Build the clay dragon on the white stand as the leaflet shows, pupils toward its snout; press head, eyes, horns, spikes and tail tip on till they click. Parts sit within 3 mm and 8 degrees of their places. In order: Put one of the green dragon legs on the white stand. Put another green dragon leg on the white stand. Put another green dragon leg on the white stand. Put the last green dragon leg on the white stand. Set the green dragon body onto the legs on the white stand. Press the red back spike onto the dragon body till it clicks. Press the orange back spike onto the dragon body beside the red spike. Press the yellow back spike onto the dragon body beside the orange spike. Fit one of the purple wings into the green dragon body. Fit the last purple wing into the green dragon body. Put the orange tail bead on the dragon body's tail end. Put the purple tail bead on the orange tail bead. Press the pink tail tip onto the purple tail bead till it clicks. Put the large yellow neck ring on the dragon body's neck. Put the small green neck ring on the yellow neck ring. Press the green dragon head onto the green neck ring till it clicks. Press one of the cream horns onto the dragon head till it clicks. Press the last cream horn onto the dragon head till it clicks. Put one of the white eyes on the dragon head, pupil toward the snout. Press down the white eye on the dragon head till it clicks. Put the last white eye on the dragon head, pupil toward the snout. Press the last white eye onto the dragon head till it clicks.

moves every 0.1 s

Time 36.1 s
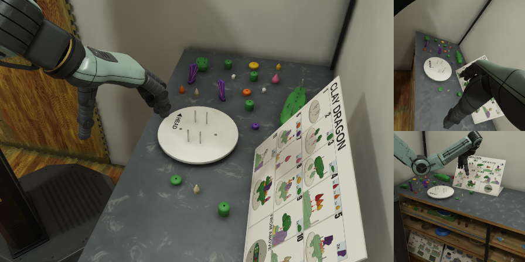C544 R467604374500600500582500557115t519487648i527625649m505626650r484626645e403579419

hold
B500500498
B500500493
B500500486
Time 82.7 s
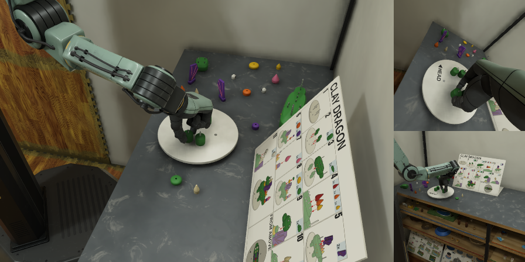C544 R496663422500600500563500578011t520534648i521574650m508554576r487551568e413596446

R500503500
hold
R500500499
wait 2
Rt501507498i501493498
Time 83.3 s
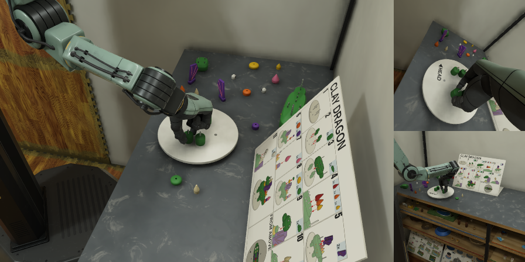C544 R496663422500600499563500577011t520534648i521574650m508554576r487551568e412596446

Rt499500500i500499500
Rt500499500i500501500
hold
R500500500t500499500
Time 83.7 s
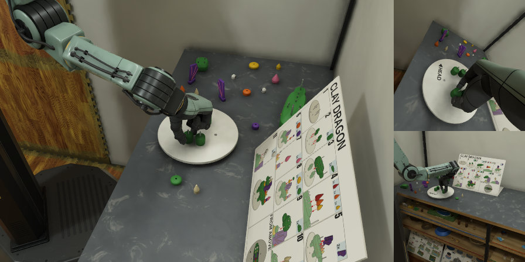C544 R496663422500600499563500577013t520533648i521577651m508554576r487551568e412596446

Rt500499500i500500499
Rt499495500i499504500m500500501r500500501
Rt500492500i499511499m500499506r500498505
Rt500489500i499513499m500499505r500499506
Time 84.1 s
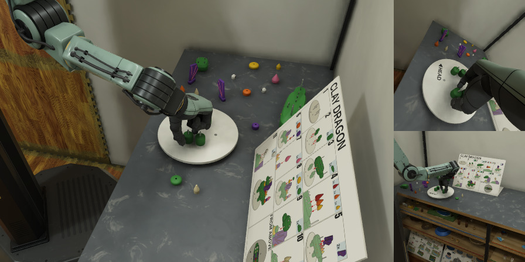C544 R496663422500600499563500577023t520526648i520584650m508553580r487550571e412596446

Rt500489500i499512500m500497506r500499507
Rt500489500i500510500m500500507r500499506
Rt500489500i500509500m500501507r500499505
Rt500491500i500508500
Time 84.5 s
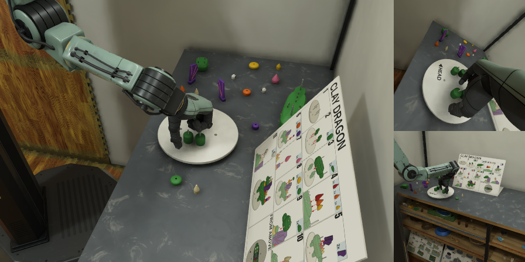C544 R496663422500600499563500577044t519512648i519598650m508552588r487548579e412596446

Rt500496500
hold
Rt500501500
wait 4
R500493500
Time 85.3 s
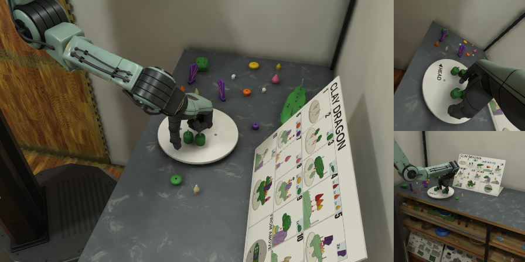C544 R496663422500600499563500577047t520511648i519601650m508553589r487549579e412596446

R500481500500501500500
R501468501500502500500
R502456502500503500500
R505450503500503500500
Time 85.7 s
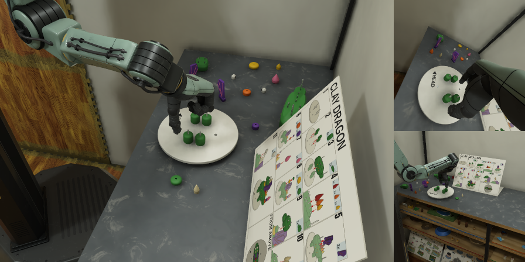C544 R497647422501600499566500575047t520511648i519601650m508553589r487549579e411596447

R511450505500503500500
R518453508500503500500
R525456511500505500500
R532462514499512499500
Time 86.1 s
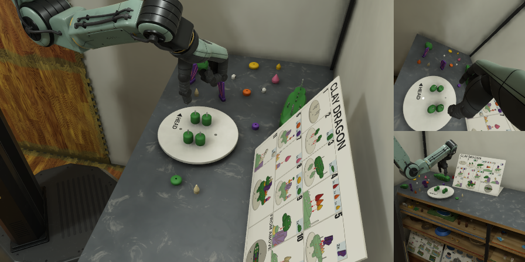C544 R506626426502600498572501570047t520511648i519601650m508553589r487549579e417594446

R537467517497523497500
R540473520495529496500
R543479522495528496500
R545483522495524497500
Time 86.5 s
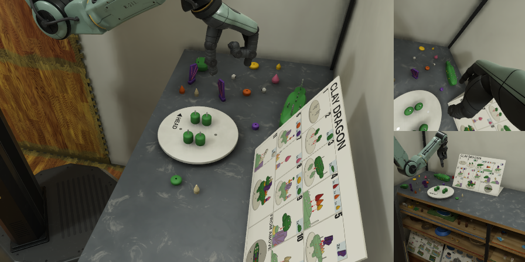C544 R525615434503599490593501536047t520511648i519601650m508553589r487549579e423593452

R547486521495522497500
R548487521495522498500
R548487521495522498500
R548486522495521498500
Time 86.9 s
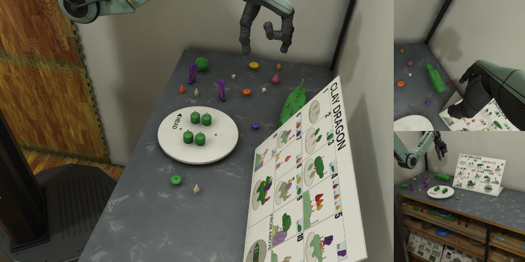C544 R546609443499599483600501502047t520511648i519601650m508553589r487549579e436586460

R547486522495521499500
R544487520495520499500
R539490517495517499500
R534491515496515500500
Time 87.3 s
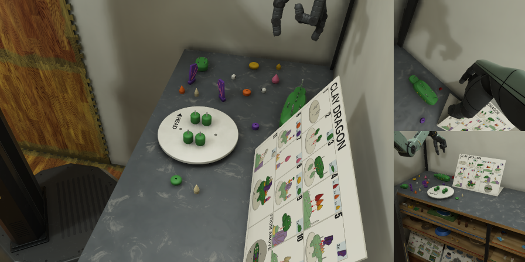C544 R564604450493597478596501474047t520511648i519601650m508553589r487549579e453572468

R529491513496513500500
R525493511497511500500
R516496507498506499500
R506499502499502499500
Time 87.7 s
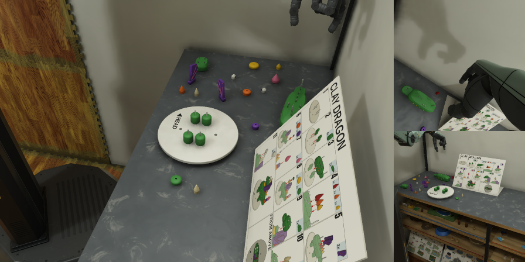C544 R573601454490597476592500461047t520511648i519601650m508553589r487549579e465558473

R500501500
hold
hold
R500503500
